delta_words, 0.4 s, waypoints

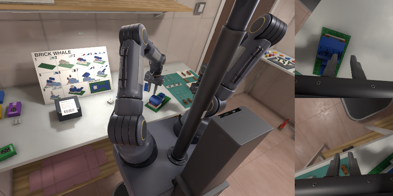R 380 629 783, 0 100 0, -99 0 -16, 17. L 115 642 854, 0 100 0, -92 0 39, 29. Base. Camera 1551, 9 63 77, 99 -13 0

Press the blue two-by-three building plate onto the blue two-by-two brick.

R right 0 L left 86 down 18 away 10 ccw 30 B500500500
